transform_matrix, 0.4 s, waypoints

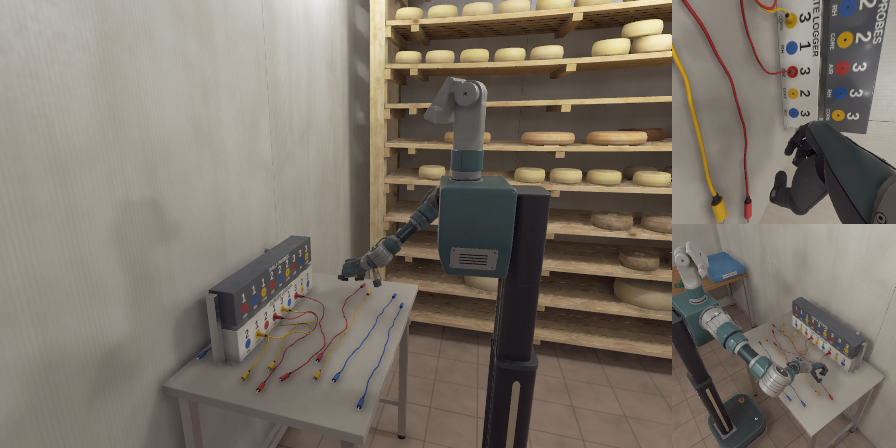R 446 -476 69, 18 -67 -72, 96 26 0, 14, tips 17 27 106, 17 67 108, 6 44 74, -10 40 66, -21 39 60. Base. Camera 121 1009 733, 24 -93 -27, -97 -25 -2
matrix: -0.189 0.965 0.182 0.446 0.692 0.263 -0.672 -0.476 -0.696 -0.001 -0.718 0.069; gripper: 0.014; thumb: 0.017 0.027 0.106; index: 0.017 0.067 0.108; middle: 0.006 0.044 0.074; ring: -0.010 0.040 0.066; little: -0.021 0.039 0.060
base: 0.000 0.000 0.000

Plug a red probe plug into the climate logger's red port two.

matrix: 0.119 0.987 -0.110 0.423 0.709 -0.162 -0.686 -0.554 -0.695 0.004 -0.719 0.036; ring: -0.010 0.041 0.066; little: -0.021 0.040 0.060
